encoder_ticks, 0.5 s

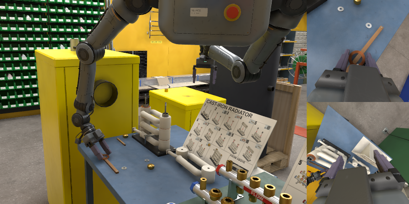R joints 30 -12 -28 79 11 -112 19, 535 6 347, 0 0 -100, 0 -100 0, 94. L joints 33 50 -114 43 -20 55 -10, 195 451 24, -21 -64 -74, -95 31 0, 51. Torso joints 681. Base. Camera -940 15 608, 95 17 -26, 18 -98 3
2394,1907,1734,2944,2175,779,2269,94,2419,2618,749,2534,1823,2677,1939,51,681,0,0,2048

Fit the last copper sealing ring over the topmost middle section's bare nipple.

2394,1908,1734,2945,2174,779,2269,94,2565,2723,692,2779,1742,2560,1911,45,681,0,0,2048
